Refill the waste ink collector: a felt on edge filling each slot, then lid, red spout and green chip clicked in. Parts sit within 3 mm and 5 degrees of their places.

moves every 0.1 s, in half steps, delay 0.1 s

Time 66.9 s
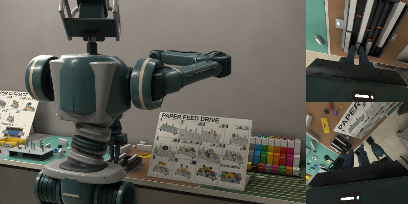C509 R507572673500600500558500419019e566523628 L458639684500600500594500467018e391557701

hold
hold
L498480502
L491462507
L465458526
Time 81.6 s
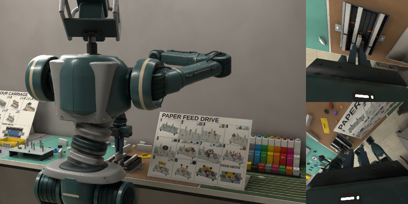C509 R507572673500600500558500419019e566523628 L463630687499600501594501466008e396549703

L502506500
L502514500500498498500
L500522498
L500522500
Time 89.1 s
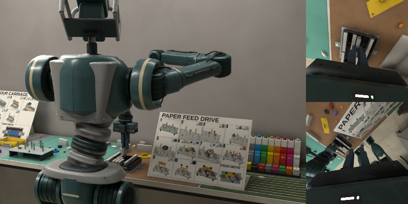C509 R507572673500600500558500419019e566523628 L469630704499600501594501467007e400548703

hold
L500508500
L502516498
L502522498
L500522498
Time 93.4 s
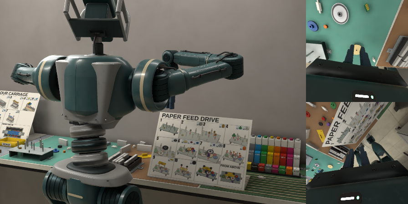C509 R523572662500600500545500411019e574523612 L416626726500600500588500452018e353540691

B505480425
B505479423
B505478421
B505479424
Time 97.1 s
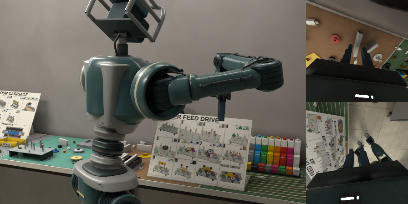C509 R566572607500600500495500400019e585523535 L541637746513599497596486475024e476554711

L504518498
L502516498
L500510500
L500506500
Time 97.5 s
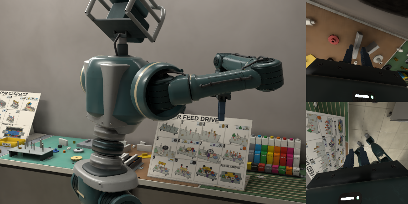C509 R566572607500600500495500400019e585523535 L542640746513599496596486476023e478556710

hold
hold
L500500500500500500476
hold
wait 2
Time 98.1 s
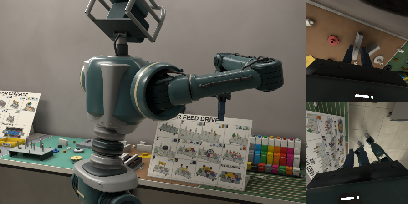C509 R566572607500600500495500400019e585523535 L542641746514599496596486475023e478557710

hold
hold
hold
hold
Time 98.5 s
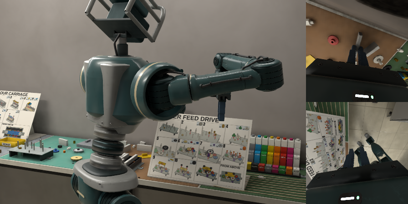C509 R566572607500600500495500400019e585523535 L542641746514599496596486475008e478557710

L500502500
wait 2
L498484500
L492464501
L480438496502500500500
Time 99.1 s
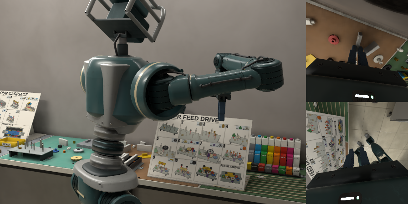C509 R566572607500600500495500400019e585523535 L542639746513599496596486475007e477556710

L463428485502502502500e434440528
L441438469e418440530
L423462452500502504500
L412484443500504504500
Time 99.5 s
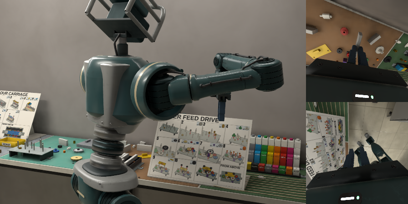C509 R566573607500600500495500400019e585523535 L532626741512599497596487474007e464545716

L410492441500504504500
L409500439500504504500
L409500437500504504500
L409500437500502504500
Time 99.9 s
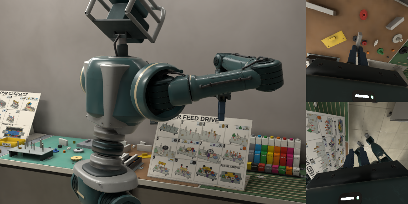C509 R566572607500600500495500400019e585523535 L513625728510599498595490471007e443541717

L411500439502502504500e417490484
L409500439502504504500
L411498439500504504500
L411502439499502506500
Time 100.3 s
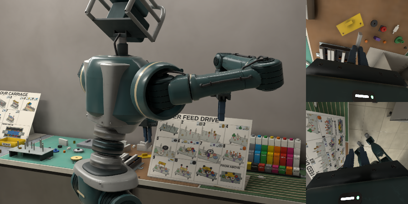C509 R566572607500600500495500400019e585523535 L494625715507600499595492469007e424540714

L413502439502502504500
L418506444502504504500
L429512451
L454522466500502504500
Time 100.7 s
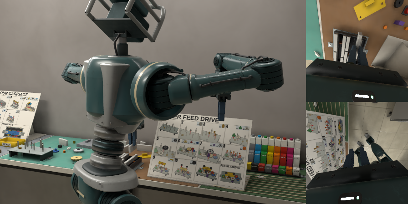C509 R566572607500600500495500400019e585523535 L477626703505600500594495467007e407540705

L478526483
L495518495
hold
hold
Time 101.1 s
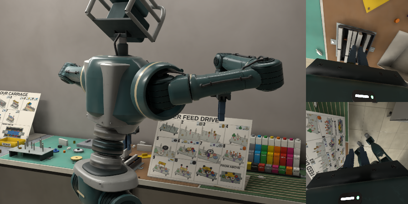C509 R566572607500600500495500400019e585523535 L472630699503600499594497467007e404540703

hold
L500500498
L501504494
L501510494
L500514498
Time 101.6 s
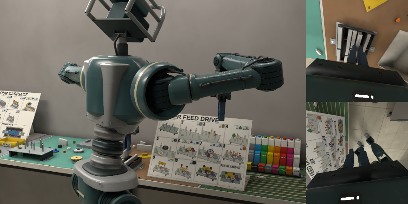C509 R566572607500600500495500400019e585523535 L472631699503600499594497467007e404540703

L500518500
L500522500
L500522500
L500518500
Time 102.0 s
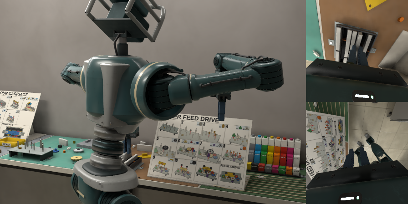C509 R566572607500600500495500400019e585523535 L472635699503600499594497467007e407540705

L500514500
L500512500500500502511
hold
hold
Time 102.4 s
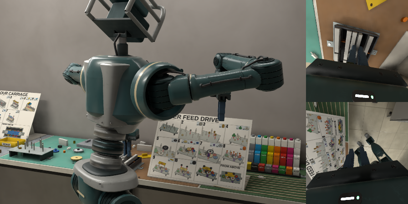C509 R566572607500600500495500400019e585523535 L472637699502600499594497467013e409541706

hold
hold
hold
L503482504500502498500
L512466514500504498500
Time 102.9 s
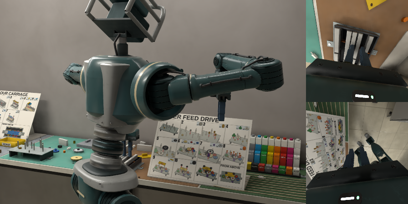C509 R566572607500600500495500400019e585523535 L472637699502600499594498467018e409541706

L534462538502508498500
L555468565504512500511
L571476581506516499500
L576482584506518499500
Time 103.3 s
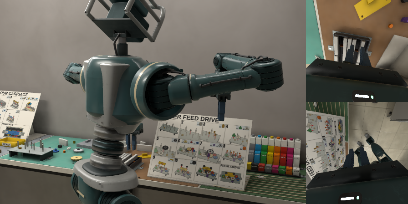C509 R566572607500600500495500400019e585523535 L478630706503600501592497461020e411541707

L576486584506518499500
L578490584506518497500
L583492581508518497500
L590494573508518497500e586498523
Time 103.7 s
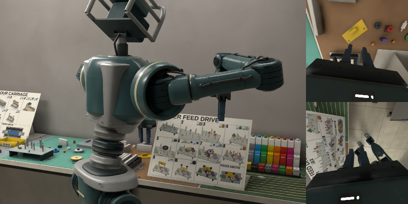C509 R566572607500600500495500400019e585523535 L495627724505600504586498449029e425541714

L597498560506518497500
L605502549507518495500
L611508534506518497500
L612510522506518497500
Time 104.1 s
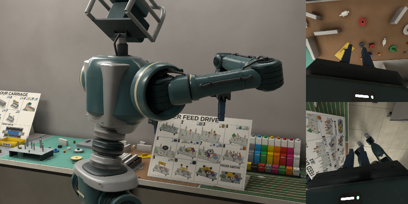C509 R566572607500600500495500400019e585523535 L515626738508599508579499438029e444542717

L615514512507518495500e604514488
L614518504507518495500
L606524503507516495500
L591532501504514497500
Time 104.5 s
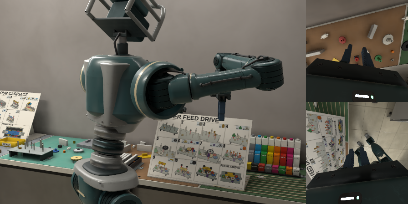C509 R566572607500600500495500400019e585522535 L539629741512599511570499428029e467546715

L562534504504510497500
L532532504
L510522503502502498500
hold
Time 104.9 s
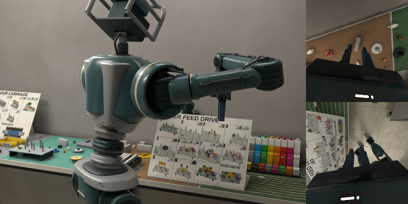C509 R566572607500600500495500400019e585523535 L553635742515598513564500423029e481553709

hold
hold
hold
L502508502500498500490
L503516504
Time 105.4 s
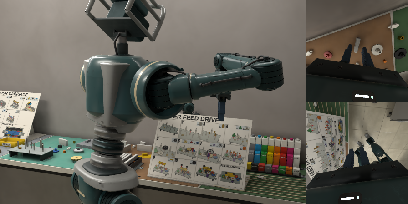C509 R566572607500600500495500400019e585523535 L553636742515598513564500423029e481553709

L506522503
L504520502
L502512500
L500504502
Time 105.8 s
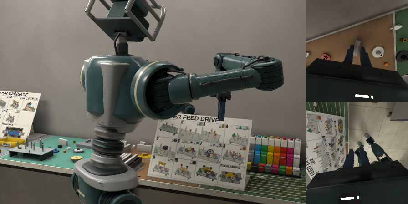C509 R566572607500600500495500400019e585523535 L554640742515598513565500424019e484556707

L500502500
hold
L500500500500500500480
L500500500
hold
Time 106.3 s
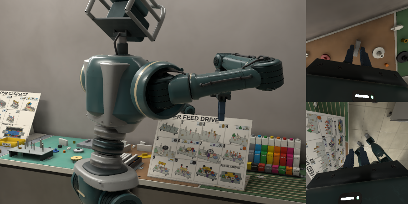C509 R566572607500600500495500400019e585523535 L554641743515598513565500424015e484557706

hold
hold
hold
L496482498
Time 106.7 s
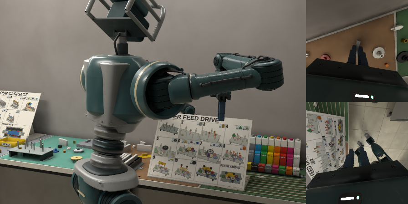C509 R566572607500600500495500400019e585523535 L554641743515598513565500424007e484557706

L493464495500502500500
L485446490500514500500e462460528
L476440483498528500500e450452530
L462448477498544500500
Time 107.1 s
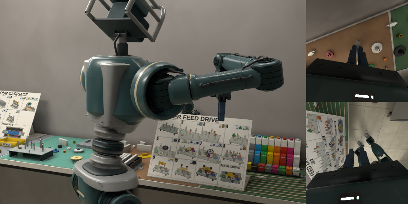C509 R566573607500600500495500400019e585523535 L552633741516598512559500419007e479552710

L451460472498556500500
L441476469498562502500
L440486466500562502500
L438496466500562500500
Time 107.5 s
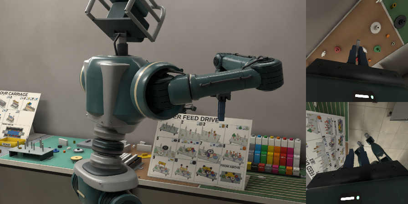C509 R566572607500600500495500400019e585523535 L541625735519598504523500403007e465545716

L438498466498562500500
L436500466498560502500
L436502466500560502500e443492501
L436502466500562500500e444492499
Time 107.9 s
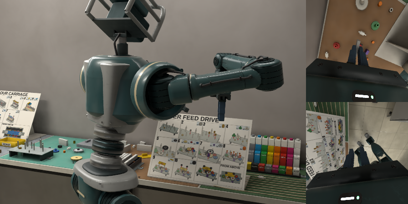C509 R566572607500600500495500400019e585523535 L528625728519598496478500402007e451545717

L436500466498562500500e448492498
L436500466498562502500
L435498468500560502500
L435498468500562500500
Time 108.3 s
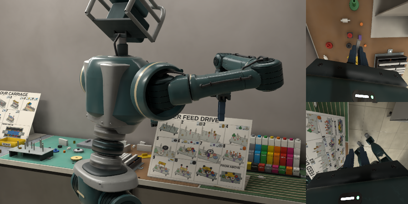C509 R566572607500600500495500400019e585523535 L514625720515598488438500422007e439543717

L435500468498562500500
L435500468498560500500
L433500468500560502500
L433500468500562502500
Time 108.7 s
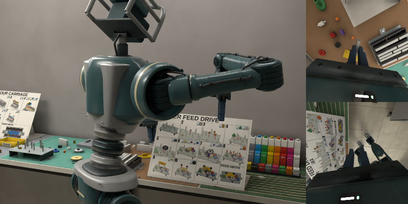C509 R566572607500600500495500400019e585523535 L501625714509598483410500456007e429542715

L433500468500562500500
L433502470500562500500
L435504470498562500500
L441510471498556502500
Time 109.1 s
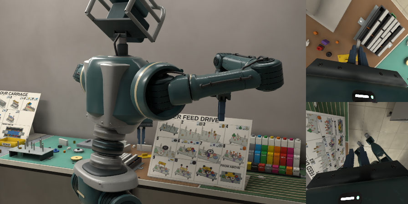C509 R566572607500600500495500400019e585523535 L487625707500598481400500500007e419541712

L451516474500550500500
L468520482500536500500
L483522490500520500500
L495516495
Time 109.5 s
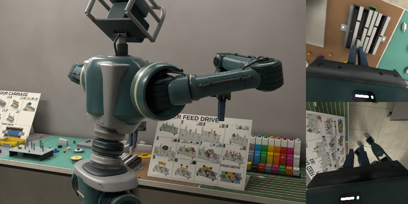C509 R566572607500600500495500400019e585523535 L478628702494598482405500532007e414541709

L498506500500502500500
hold
hold
L502508498
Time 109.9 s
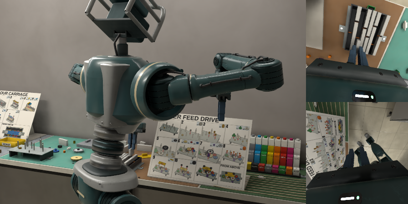C509 R566572607500600500495500400019e585523535 L477630702494598482406500534007e414541709

L502514498
L500520498498500498500
L500522498
L500522500
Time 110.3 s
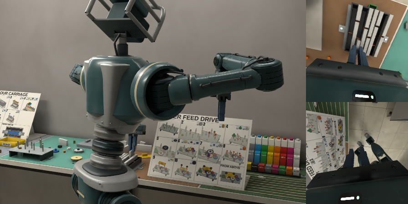C509 R566572607500600500495500400019e585523535 L477633702494598481406501533007e416542710

L502518500
L500514500
L500510500500500500511
L500506500
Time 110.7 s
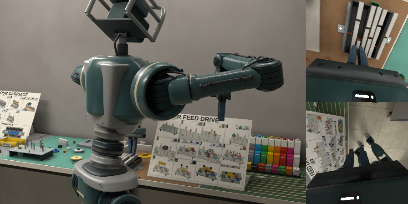C509 R566572607500600500495500400019e585523535 L477637702495598481406501533008e417543711

L500502500
hold
hold
hold
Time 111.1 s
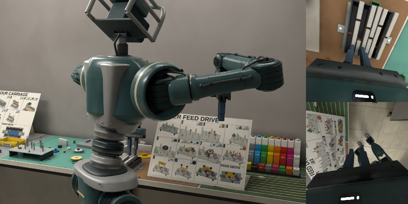C509 R566572607500600500495500400019e585523535 L478637702495598481406501533018e418543711

L500484504
L505468511502500500500
L521454529506500499500
L537452547510500497500
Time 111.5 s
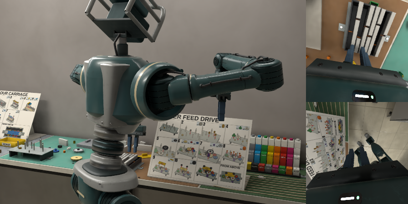C509 R566572607500600500495500400019e585523535 L478633703494598482406501533018e416542710

L555466565515500496500
L564484574517500496500e546496522
L564494572517500496500
L560498568515500496500
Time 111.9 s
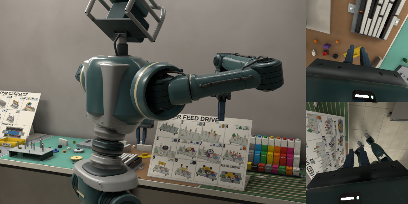C509 R566572607500600500495500400019e585523535 L490626717497600493406500533018e422542712

L544502550511500495500
L528500532508500497500
L512500516
hold
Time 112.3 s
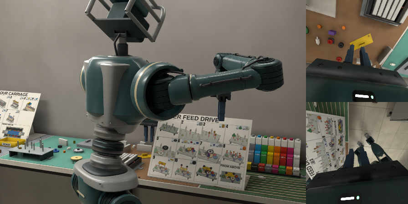C509 R566572607500600500495500400019e585523535 L498626726500600500406500533018e430542715

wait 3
L500500500
B497504500
B491511499
B484519498
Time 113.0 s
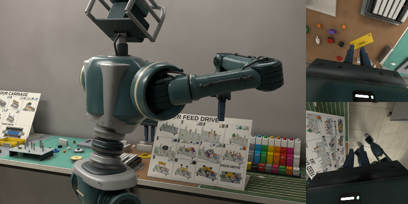C509 R566573607500600500495500400019e585523535 L498626727500600500406500533018e430542715

B478526497
B474530497
B472533497
B472533497
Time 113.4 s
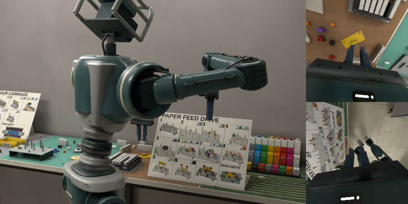C509 R554572610500600500495500400019e572523538 L486626730500600500406500534018e419542720

B473532496
B476528497
B481523498
B487515499
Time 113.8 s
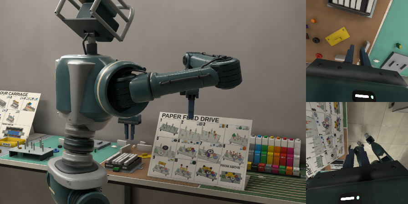C509 R537572615500600500494500400019e555523543 L471626736500600500406500535018e403542726

B494507499
hold
hold
hold
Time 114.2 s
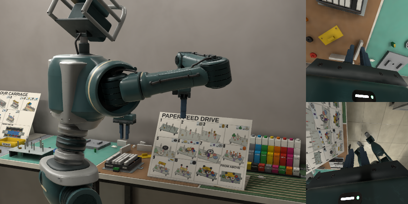C509 R532572617500600500493500400019e549523544 L466626737500600500406500535018e398542727

hold
hold
hold
L500506518500502500500
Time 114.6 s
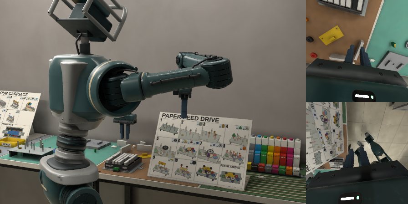C509 R532572616500600500493500400019e550523544 L466626737500600500406500535018e399542727

L499514538500504500511
L499526556500510500500
L498536562500516500500
L499540544500514498500
